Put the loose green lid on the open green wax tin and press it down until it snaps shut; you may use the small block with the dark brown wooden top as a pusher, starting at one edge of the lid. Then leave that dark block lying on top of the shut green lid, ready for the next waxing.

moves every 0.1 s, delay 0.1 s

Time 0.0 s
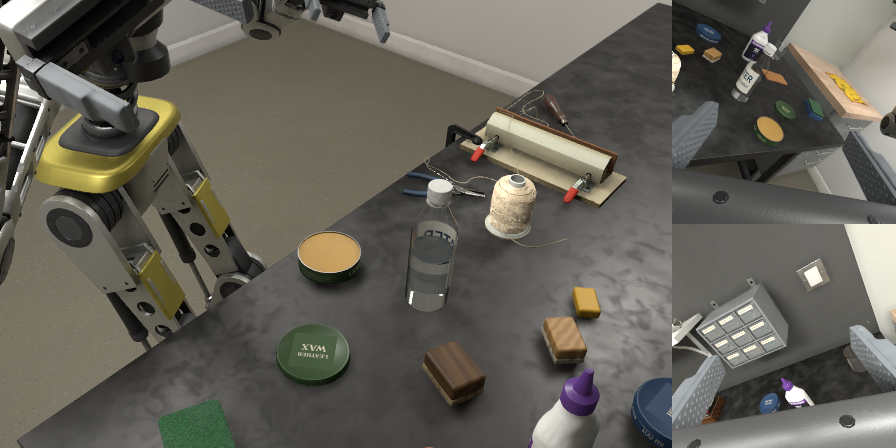C539 R472548354582511444443529423110e403610375 L504602499514517402410462480110e459636597

hold
R501504501500500501500
R502509503501500502500
R505520507502499504500
R508533511502498507500
R510542514503498510500
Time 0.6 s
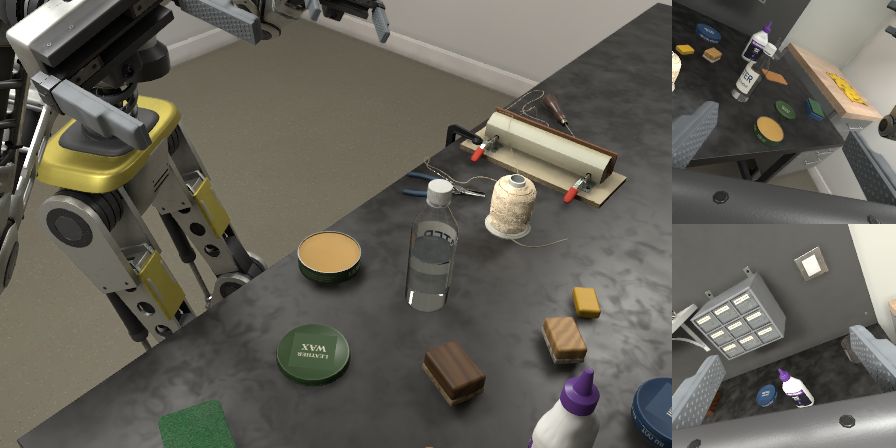C539 R474555356582516445443528423110e403612376 L504602499514517402410462480110e459636597

R511547515504498511500
R511550516504498512500
R512551516504497514500
R511550516505497514500
R511550517505497514500
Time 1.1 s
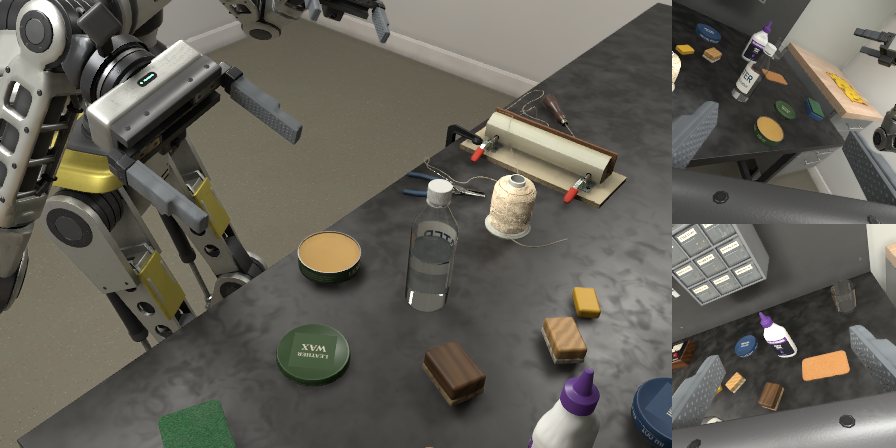C539 R480581365578538450441520422110e401622382 L504602499514517402410462480110e459636597

R510550517505497515500
R510550517505497515500
R510550516505498514500
R509550516505498514500
R509550516505497514500
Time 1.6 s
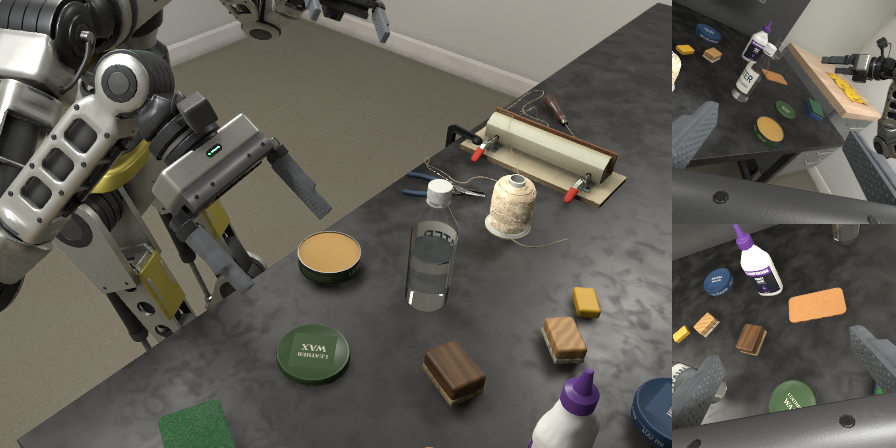C539 R486610374566562459440511421110e398624384 L504602499514517402410462480110e459636597

R509550516505497514500
R508549515504497514500
R508549514504497513500
R507547513504498511500
R505544511504498510500
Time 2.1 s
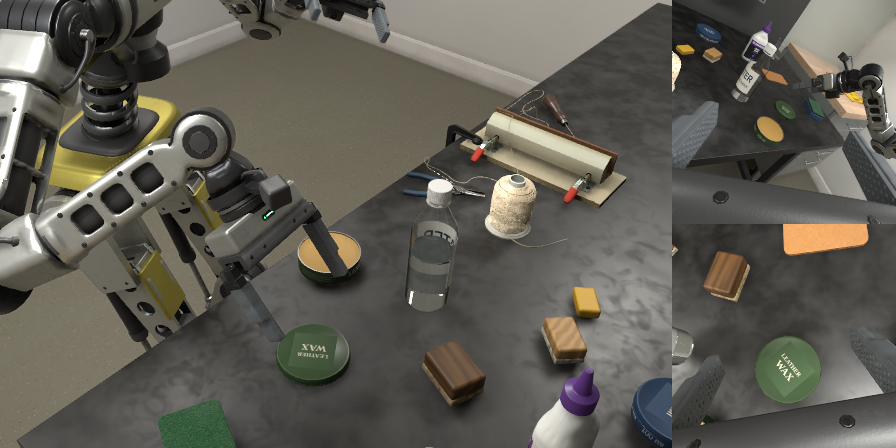C539 R491637382549581468443502418110e400625384 L504602499514517402410462480110e459636597

R502535507503498507500
R501522503502499504500
R500511501
R500504500500500501500
hold
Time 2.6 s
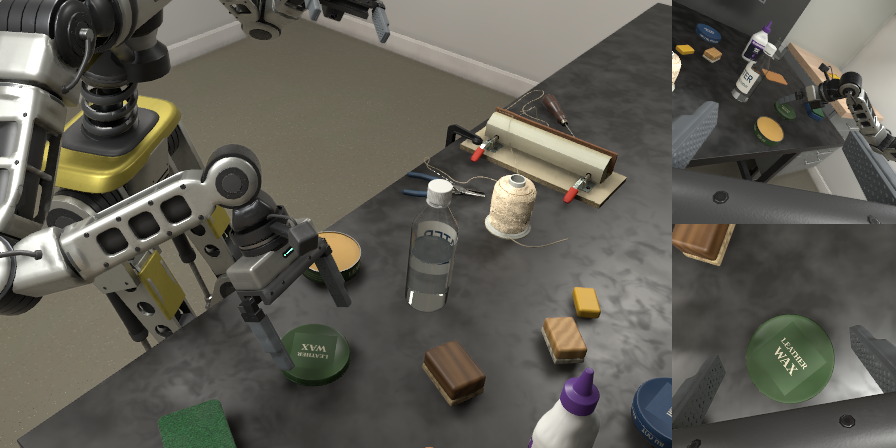C539 R492651385542586472444500417110e402628387 L504602499514517402410462480110e459636597

hold
R500504500
R500510500
R500516500
R500519499
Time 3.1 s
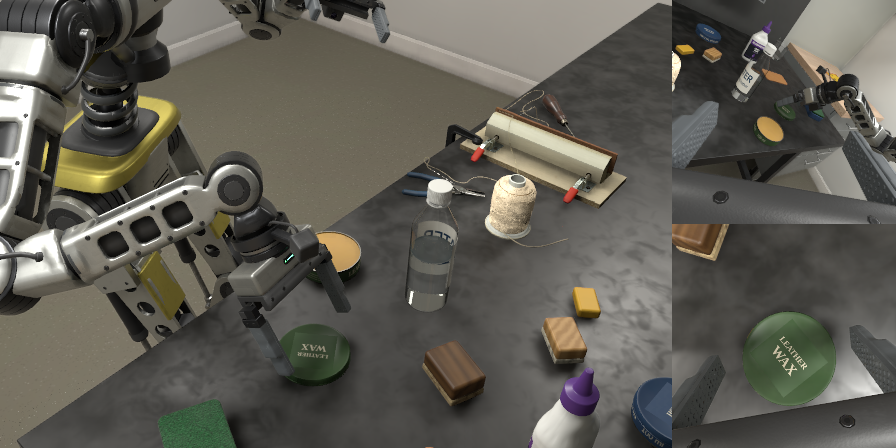C539 R492653385541586472444500417110e402629387 L504602499514517402410462480110e459636597

R500515500
R500510500
hold
hold
hold
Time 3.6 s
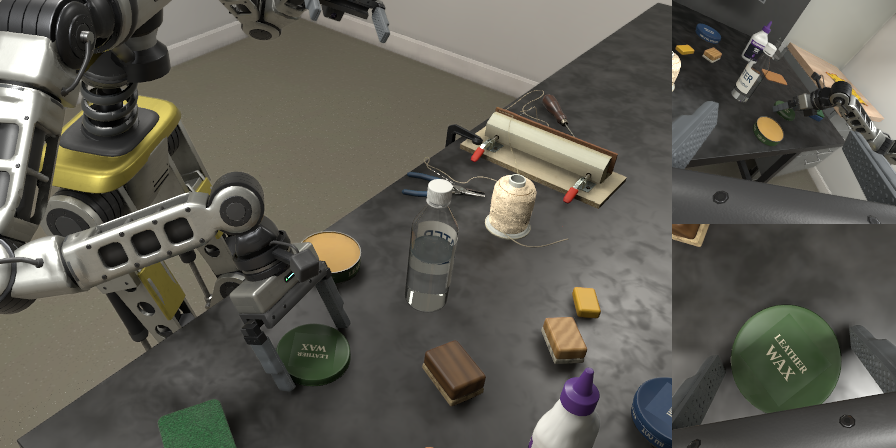C539 R492660385541586472444500417110e400630389 L504602499514517402410462480110e459636597

R500500500500500500476
hold
hold
hold
R500496500
R500491500
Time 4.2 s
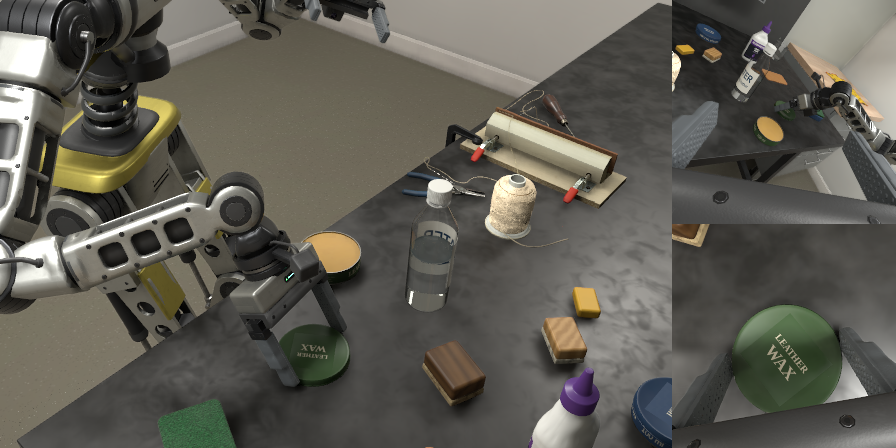C539 R492660385541586471444499417093e400630389 L504602499514517402410462480110e459636597

R500482505500498500490
R499473513500495500500
R498474526500492500500
R497487540500489500500
R496497549500487500500
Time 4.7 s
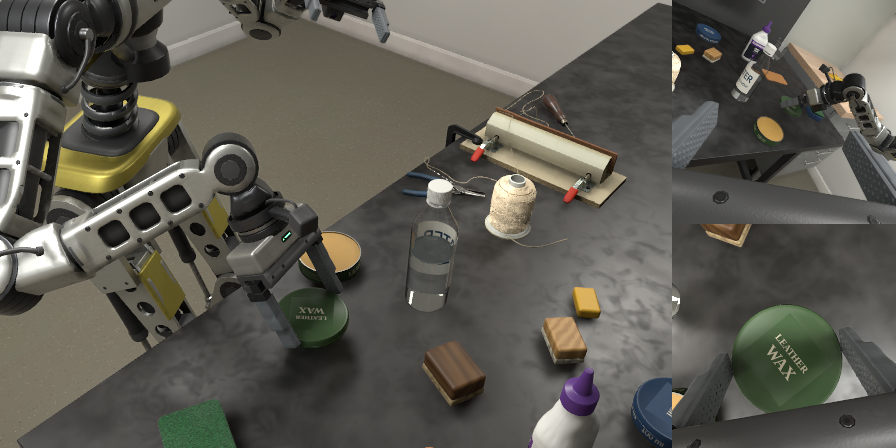C539 R491649393544586475452499412093e402628386 L504602499514517402410462480110e459636597

R495501553501487500500
R496502551501487500500
R496502546500488500500e513506505
R497501537500491500500e513502501
R498501525501495500500e510499500
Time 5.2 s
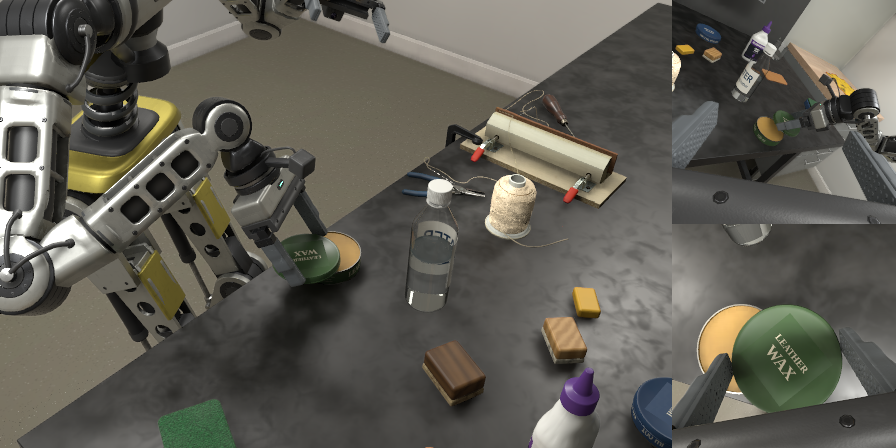C539 R489650420549586486474499403093e408632390 L504602499514517402410462480110e459636597

R499501513501497500500e505498499
R499500505e503498498
Re501499499
hold
hold
R504502503499500498500
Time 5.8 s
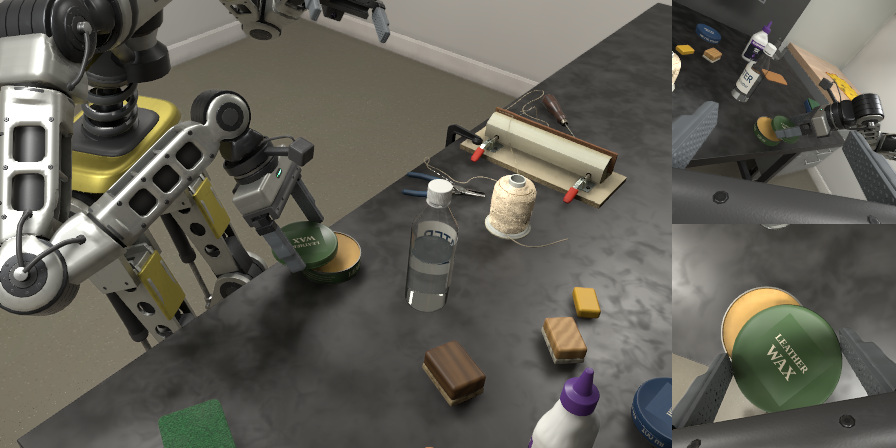C539 R488650425549586489477500403093e411632389 L504601499514517402410462480110e459636597

R508504506499500496500
R509504508499500495500
R509505508499500495500
R511505505499500495500
R511506500499500495500
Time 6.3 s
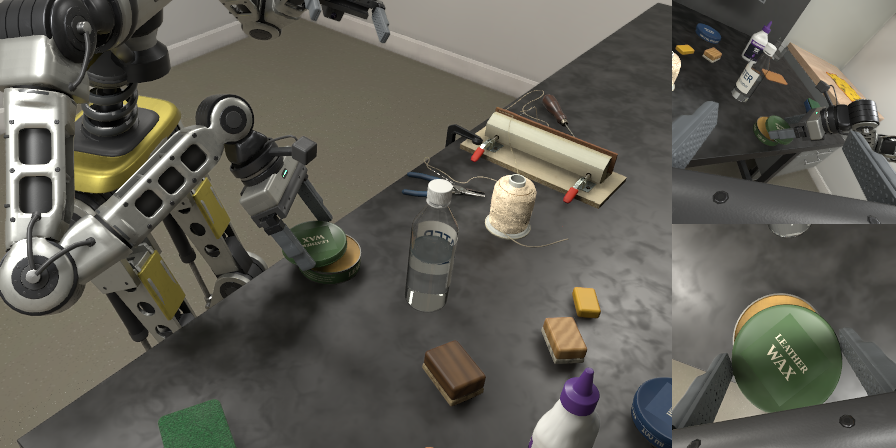C539 R492652428555583487477500403093e412634392 L504602499514517402410462480110e459636597

R509505498
R506502498
R505501499
R505501499500500501500
R505501499500500502500
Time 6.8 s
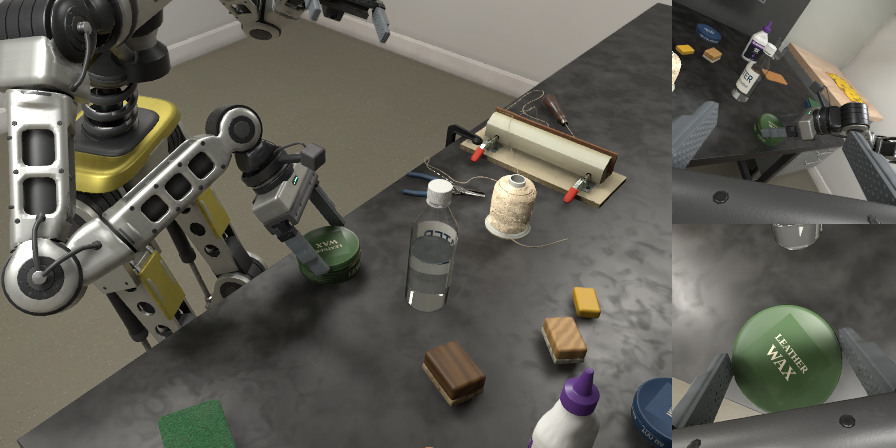C539 R497654428558580486477500403093e412635393 L504602499514517402410462480110e459636597

R505501499501500502500
R504501499501500503500
R503501499501500503500
R503502499501500504500
R503502499501500504500
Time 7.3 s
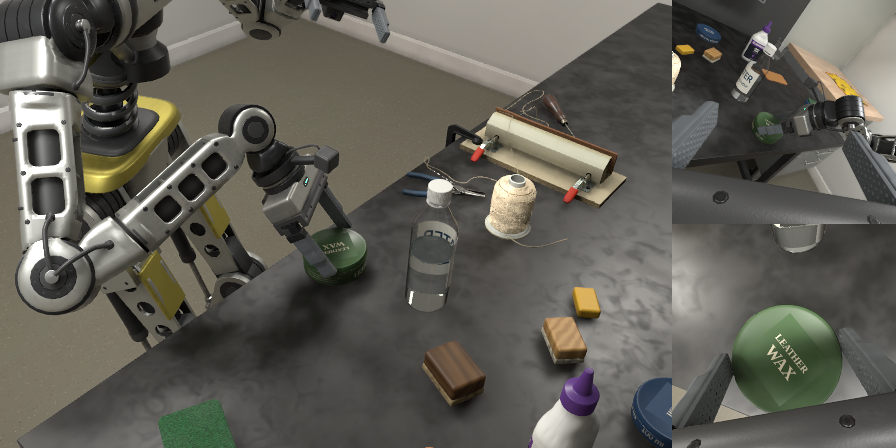C539 R499654427554583487477500403093e416636393 L504602499514517402410462480110e459636597

R503503499500500504500
R502505500500500503500
R501503500
hold
hold
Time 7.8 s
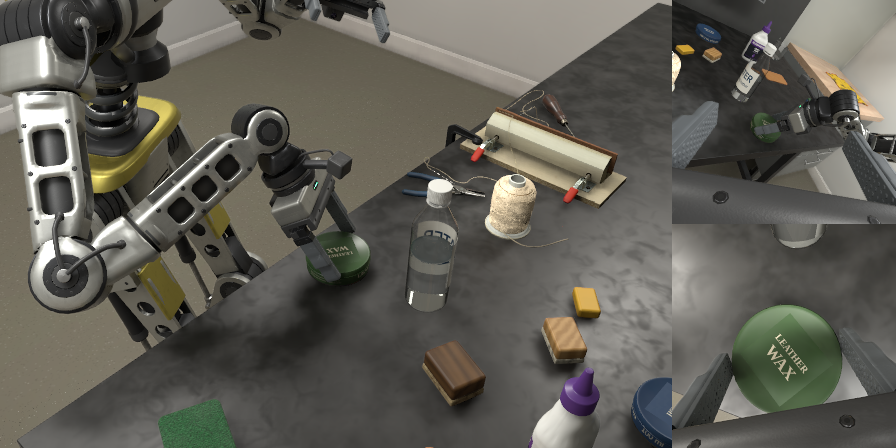C539 R500656427549586488477500403093e419636394 L504602499514517402410462480110e459636597

R500501500500500501513
hold
hold
hold
R500496500
R500491500e504494495
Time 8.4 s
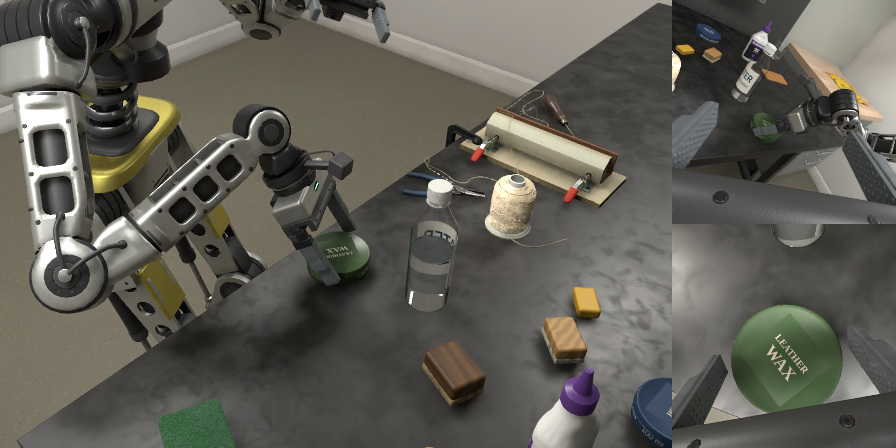C539 R500656427548587488477499403106e419636394 L504602499514517402410462480110e459636597

R501484494e505486487
R501478484500499499500e502481481
R500481472501495499500
R500491461501491499500
R501498454500488499497
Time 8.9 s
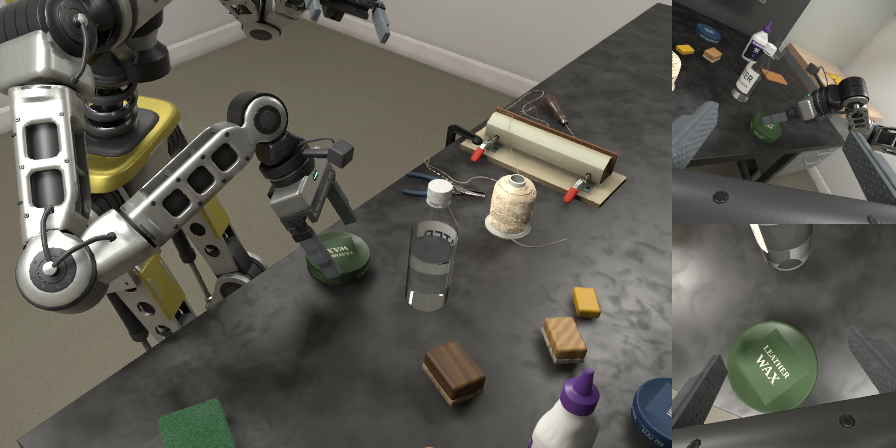C539 R500648420550586490481500402106e419628387 L504602500514517402410462480110e459636597

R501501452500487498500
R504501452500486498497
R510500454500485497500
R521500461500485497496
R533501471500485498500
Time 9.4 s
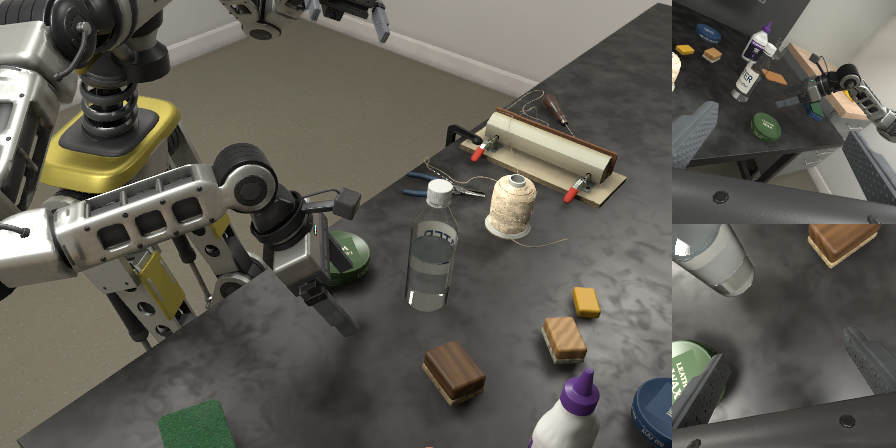C539 R502648394553585504506501400100e404612376 L504601499514517402410462480110e459636597

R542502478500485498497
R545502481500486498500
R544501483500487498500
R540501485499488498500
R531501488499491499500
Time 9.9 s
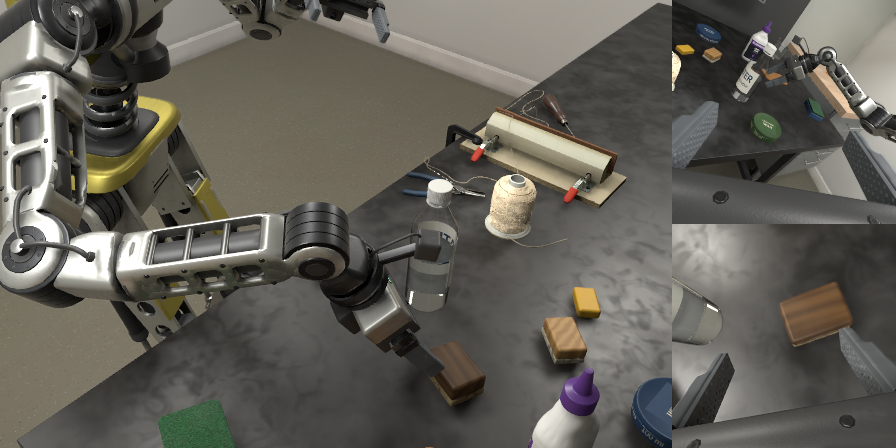C539 R524648381553582520533501406093e425617380 L504602499514517402410462480110e459636597

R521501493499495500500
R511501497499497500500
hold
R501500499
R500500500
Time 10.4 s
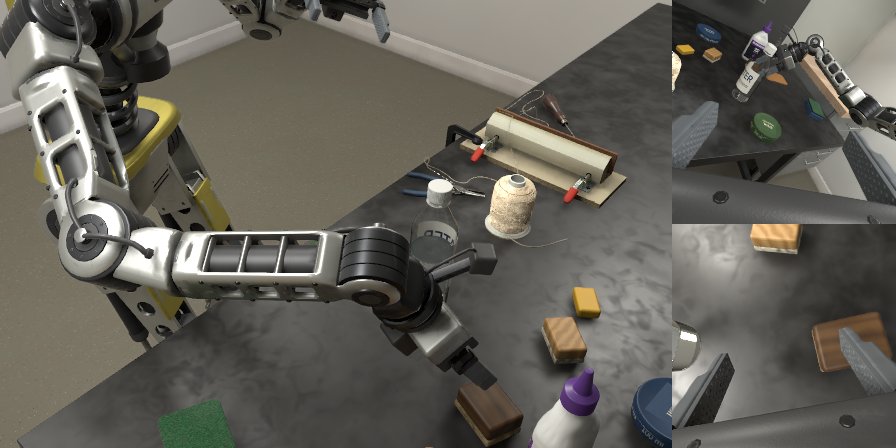C539 R534648377552582524542500409093e437615384 L504602499514517402410462480110e459636597

hold
R501499499500501500500
R503496496500502500500
R504495495500506500500
R505498494500513501500
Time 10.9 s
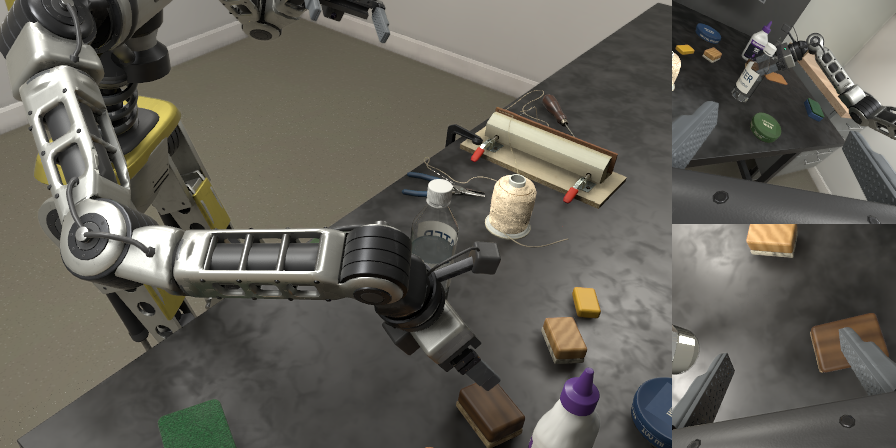C539 R535647376553582523540500408093e438615384 L504602499514517402410462480110e459636597

R505500492501517501500
R504500492501518501500
R504500493500518501497e500504503
R504500493500519501500
R504501494500519501497
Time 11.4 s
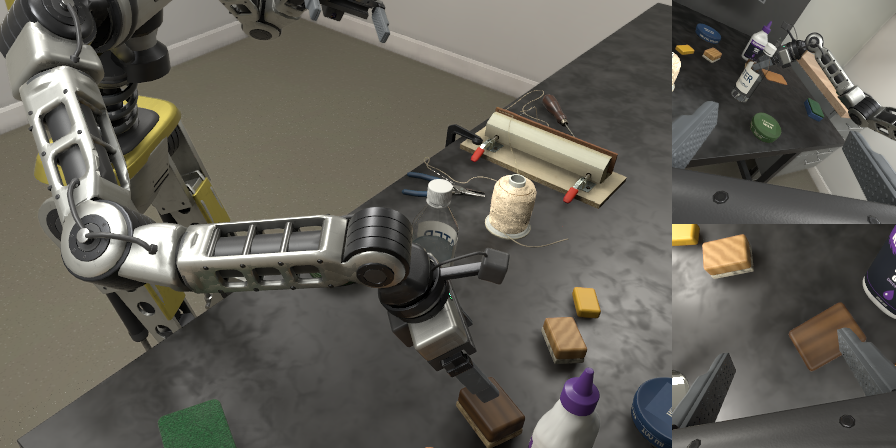C539 R538647372556583506508501400090e438615384 L504601499514517402410462480110e459636597

R503501494500518501500
R503501493500518501500
R503500493501518501500
R503501494501518501495
R502501494500519501500
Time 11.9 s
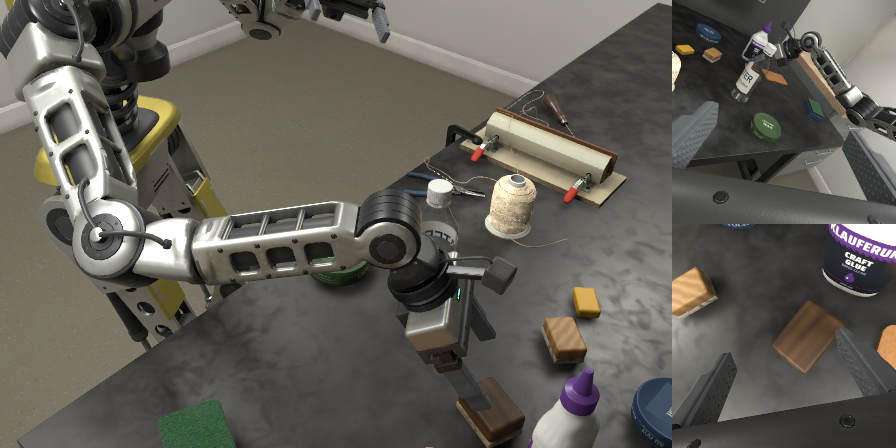C539 R539647368553584487473502404083e440616386 L504602499514517402410462480110e459636597

R502501494500519501500
R502500494500518501500
R502501494500518502496
R502501494501518502500
R502501494501518501500e513493505
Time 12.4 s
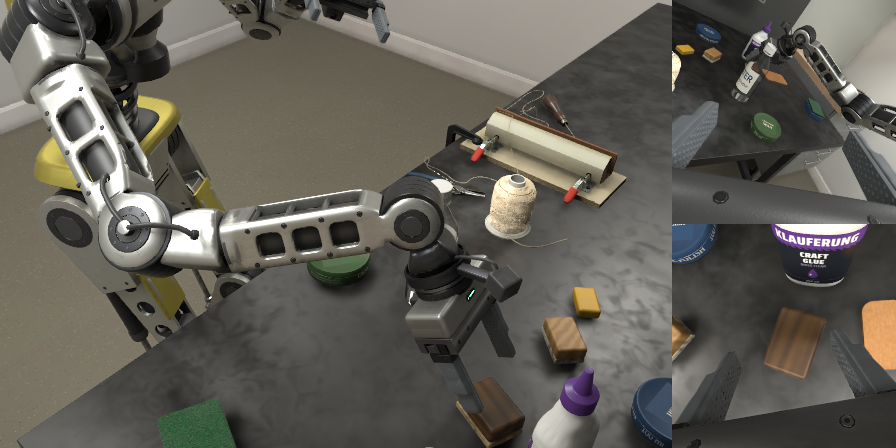C539 R541648365543585470441501419079e446616390 L504602499514517402410462480110e459636597

R502501494500518501500e512488502
R501501494500519501496e513485501
R501501494500519501500e514485503
R502501494500517501500e516484505
R502500495500516501500e516485507
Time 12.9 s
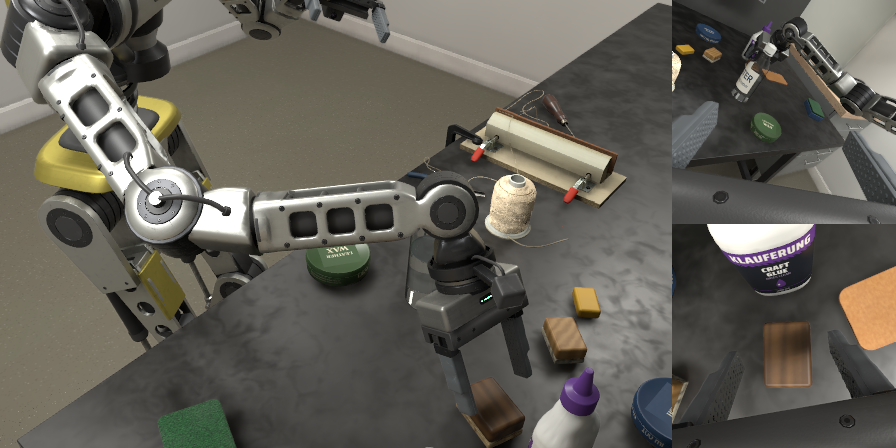C539 R541649361528586458417500445075e454610391 L504602499514517402410462480110e459636597

R501500496500512501500e512489506
hold
R500500499500501500500
hold
hold
R500506501501500500497
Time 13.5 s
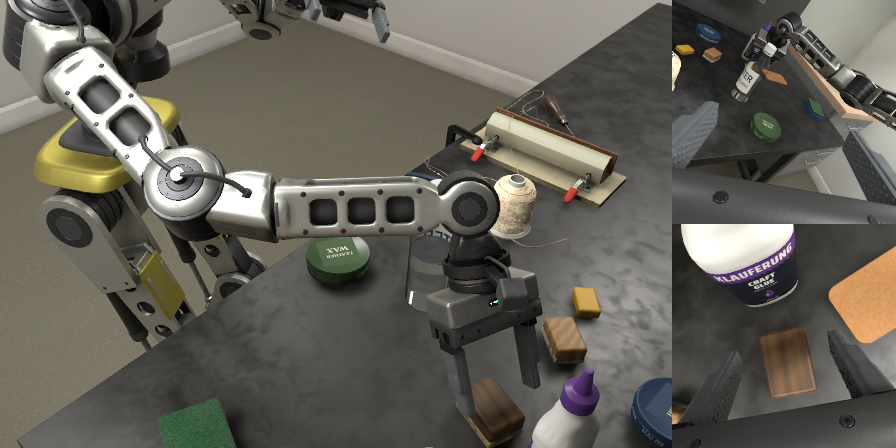C539 R542649360521586454410500457075e459605394 L504602499514517402410462480110e459636597

R500512501
R500520500500500500497
R500524500
R500520500
R500512500
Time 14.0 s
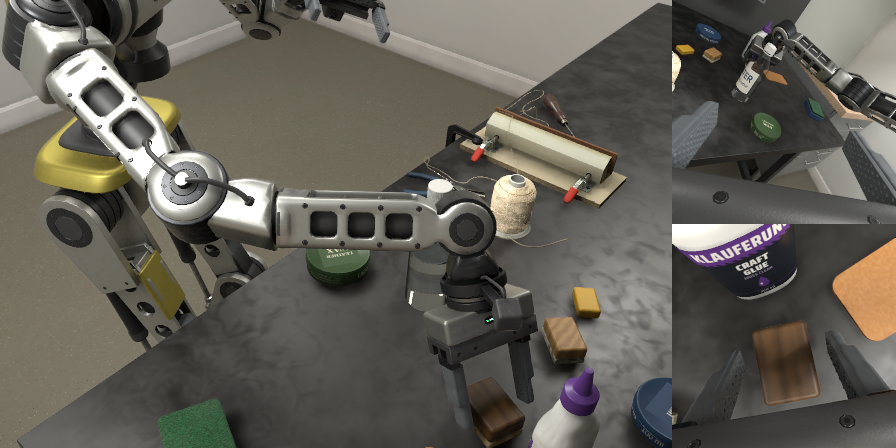C539 R542657360521587455410500457071e459608395 L504602499514517402410462480110e459636597

R499506501
R500502501
hold
R500500500500500500460
R500500500500500500460
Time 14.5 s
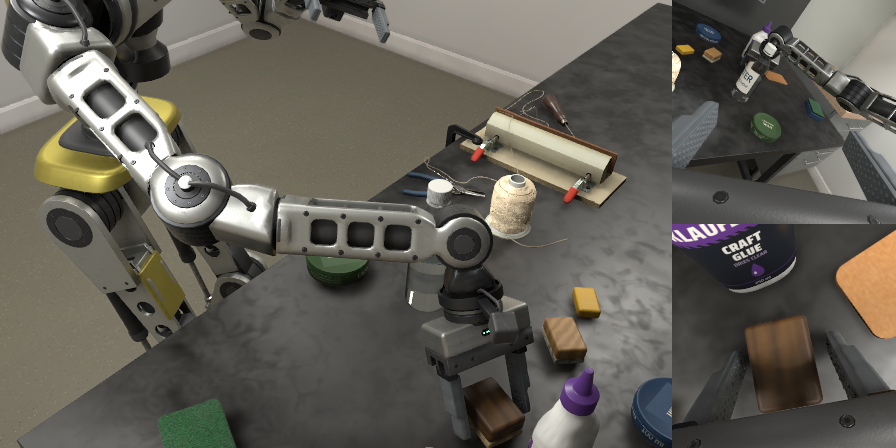C539 R542660360521587455410500457071e459609396 L504602499514517402410462480110e459636597

R500500500500500500460
R500500500500500500490
R500499500500500500490
R500493500500500500490
R499485500
R495475501
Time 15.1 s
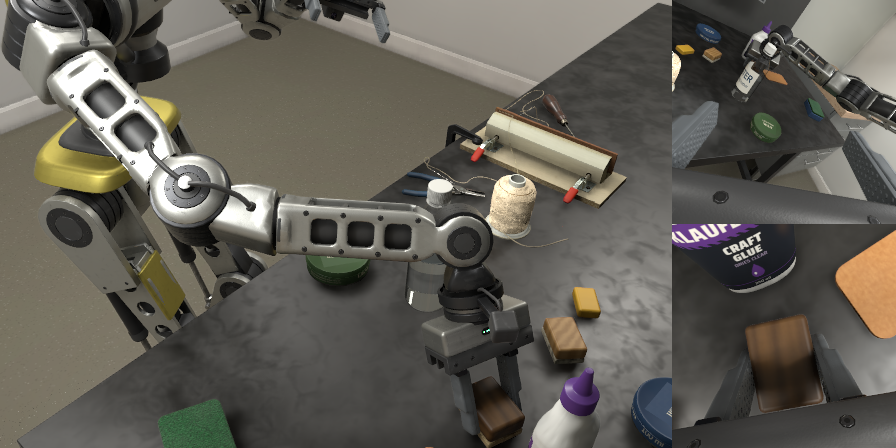C539 R542659360521587455410500457047e459609396 L504602499514517402410462480110e459636597

R488468503
R474475507500497500500
R460489510500493500500
R452498512500490500500
R451501513501488501500e445496472
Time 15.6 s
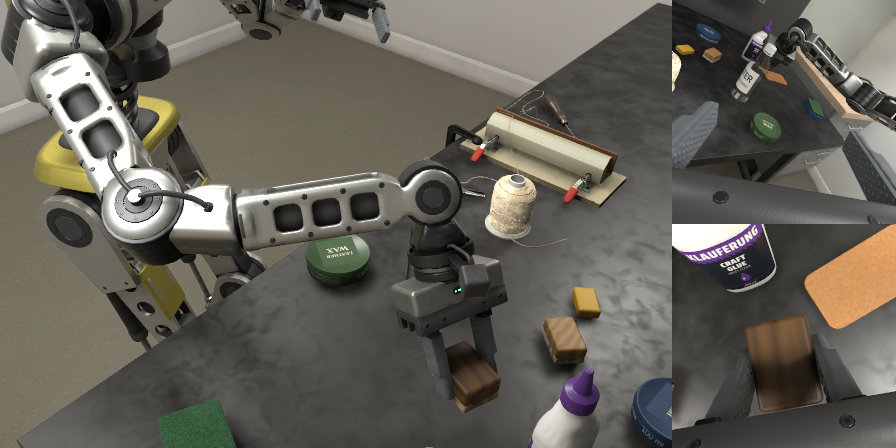C539 R531647363524586455412500452047e446608385 L504602499514517402410462480110e459636597

R451502514501486501500
R451503515501485501500
R453503519500485500500
R457503525500484500500
R473502536501484501500
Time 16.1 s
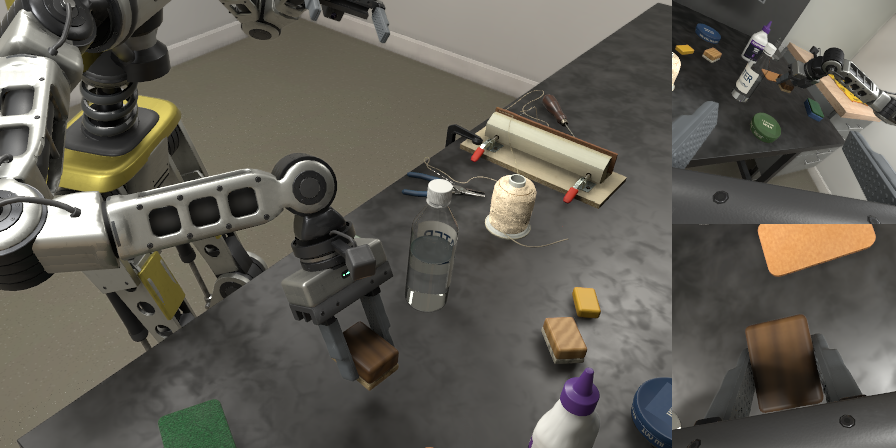C539 R504647372535586463427500431047e416602373 L504602499514517402410462480110e459636597

R490502547501484501500
R502503552501484501500
R506503553500485500500
R507502554500485500500
R507502554501486500500
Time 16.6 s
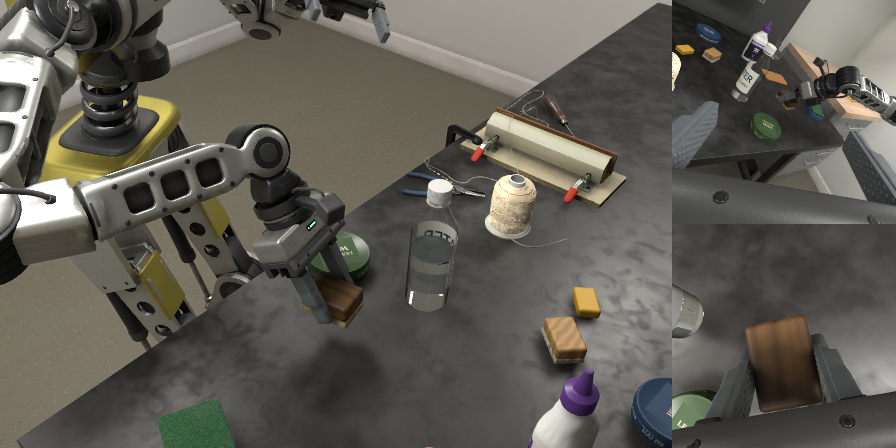C539 R499648397544586475451499413047e413602373 L504602499514517402410462480110e459636597

R507501550501487500500e525517510
R505501544500489500500e525515511
R504501532500493500500
R503501520500496500500
R501500509
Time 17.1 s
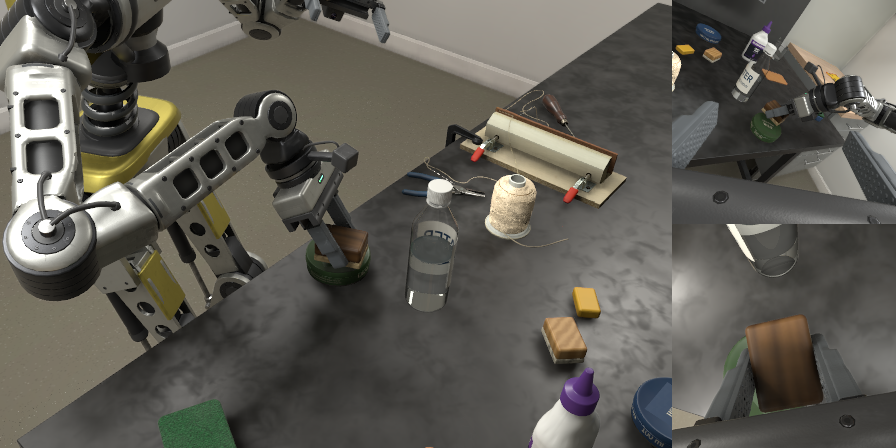C539 R502649422548587485471500404047e426612378 L504602500514517402410462480110e459636597

R500500503500499500500
hold
hold
R498500497500502500500
R496500494500503500500
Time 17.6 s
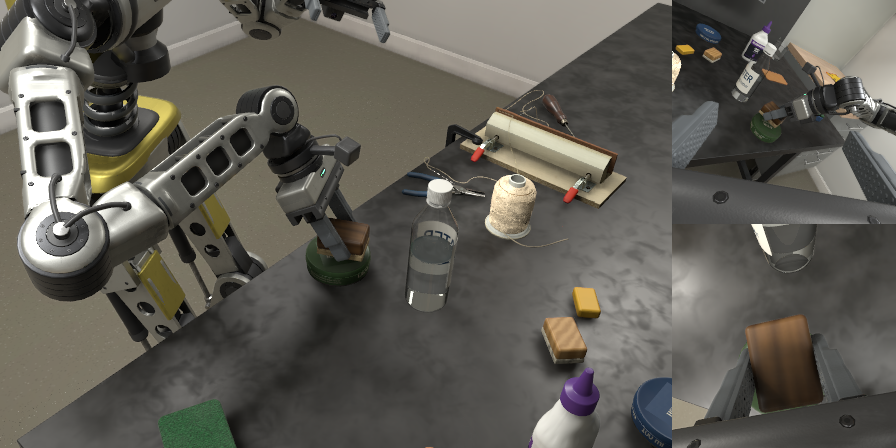C539 R502649424548587486473500404047e428613379 L504602499514517402410462480110e459636597

R495500493500504500500
R495500494500504500500
R497500496
hold
hold
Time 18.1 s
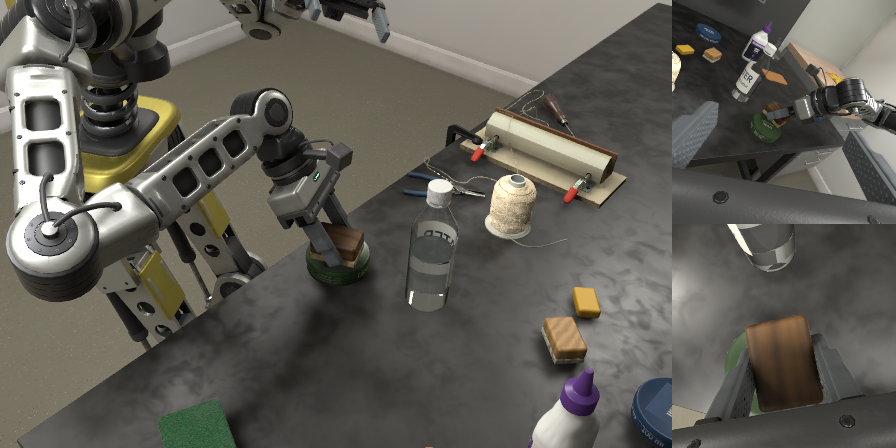C539 R500649421547587483468500405047e425612378 L504602499514517402410462480110e459636597

hold
R501500503500500499500
R501501507500500498500
R501504511499500497500
R501506514499500496500
R500507510
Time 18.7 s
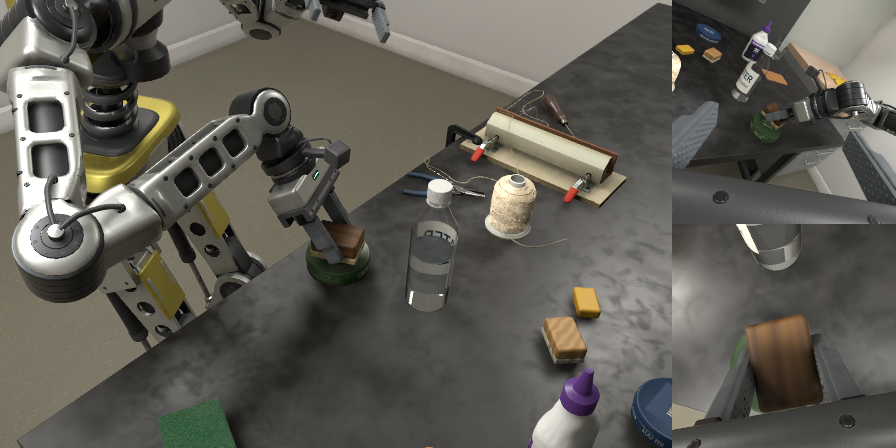C539 R501650424550585483468500405047e427614380 L504602499514517402410462480110e459636597

R500507504
R500508501500500501500
R500509500500500503500
R500512500501500504500
R499517500502500503500
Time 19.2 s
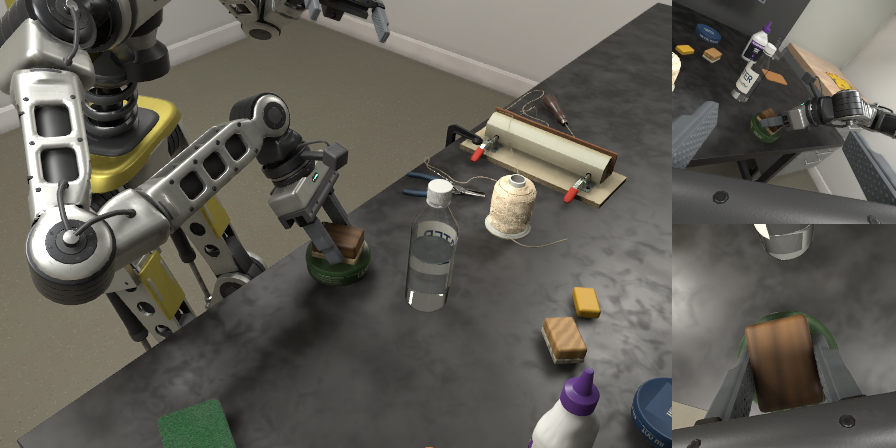C539 R501653427550585482468499405047e428617381 L504601500514517402410462480110e459636597

R499520500501500503500
R499523500
hold
R499522500
R499515500
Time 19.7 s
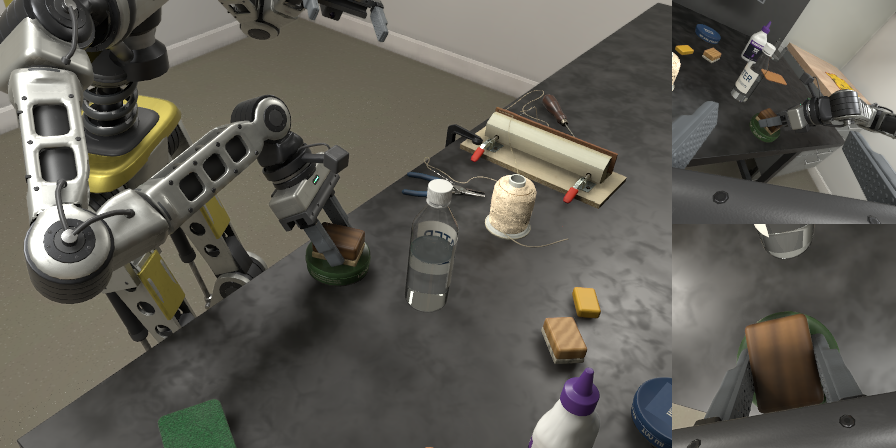C539 R501654427551584483468500405047e427617381 L503601500514517402409462480110e459636597

R499509500
R499505500
R499502500
R499501500
hold
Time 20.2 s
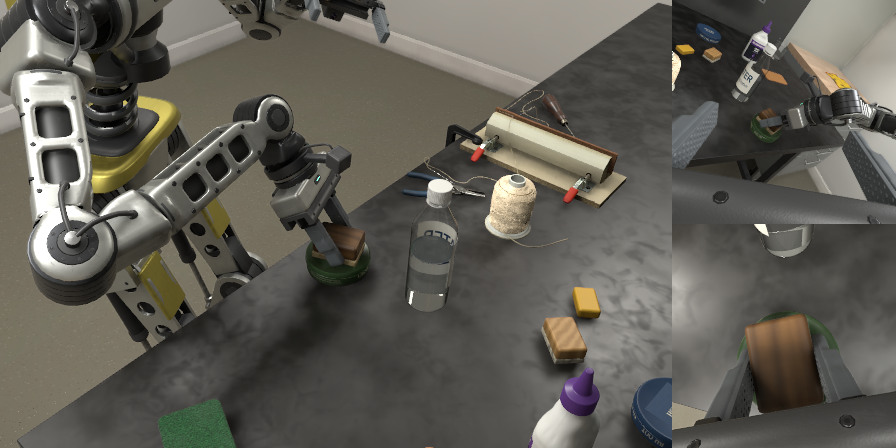C539 R501654427549586483468500405047e428617381 L504602499514517402410462480110e459636597

hold
R500502500500500501524
hold
hold
hold
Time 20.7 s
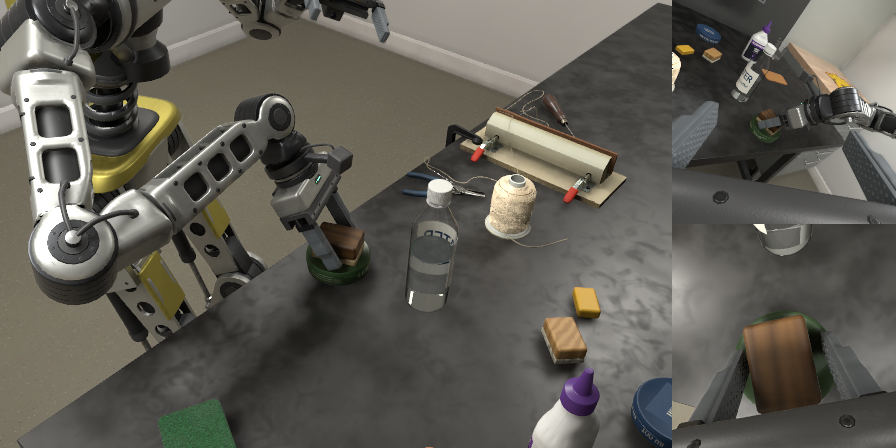C539 R501654427547586484467500405071e428617381 L504601499514517402410462480110e459636597

R500501500
R499496501
R497489501
R495476502
R493466502
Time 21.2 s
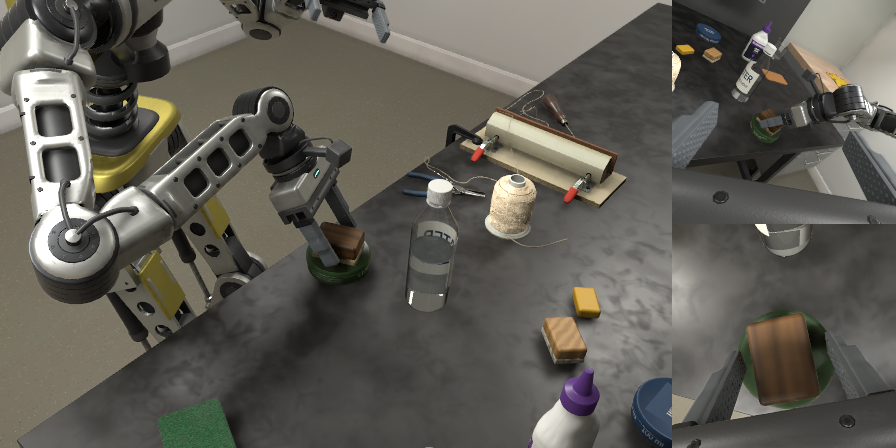C539 R500650427547587484468500405071e429616381 L504602499514517402410462480110e459636597

R492462503
R493463502e511486497
R495473501e509488498
R497484501
R499493501
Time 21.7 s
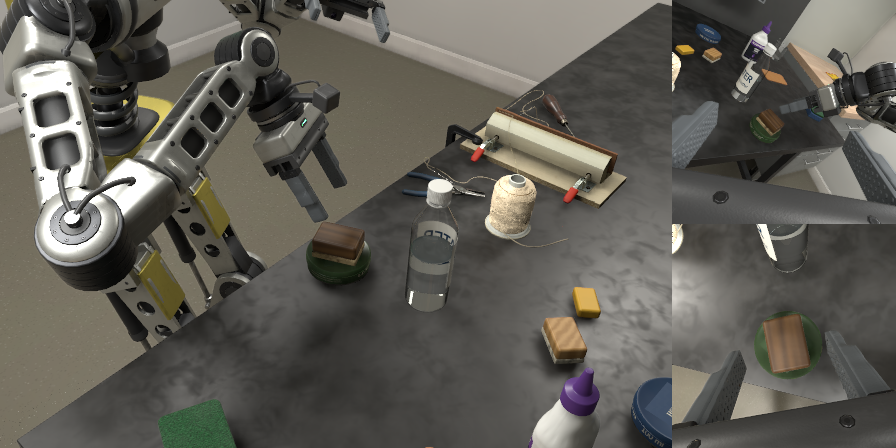C539 R496633428547587484468500405071e434610380 L504601499514517402410462480110e459636597

hold
hold
hold
hold
R500500500
